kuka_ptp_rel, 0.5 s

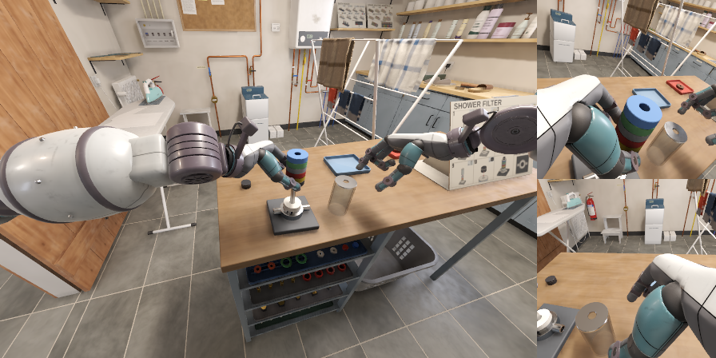R joints 120 86 -81 120 -80 45 -141, 649 -313 991, -4 57 -82, 100 8 0, 49, tips 21 11 153, 21 105 155, 9 55 92. L joints 116 47 -79 131 50 -50 109, 625 -88 1006, -6 -76 -65, -100 8 0, 24, tips 22 -27 153, 22 -88 154, 9 -56 78. Torso joints 323. Base. Camera 253 -5 1286, 80 -4 -60, -5 -100 0

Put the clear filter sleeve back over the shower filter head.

R: PTP_REL {A1 -0.99, A2 -2.86, A3 -1.38, A4 3.97, A5 -8.66, A6 -2.33, A7 9.59}
R: GRIP(48.5)
L: PTP_REL {A1 -3.64, A2 0.09, A3 -1.08, A4 0.01, A5 -4.71, A6 1.22, A7 0.56}
L: GRIP(9.0)
SET_torso({t1 -0.8})
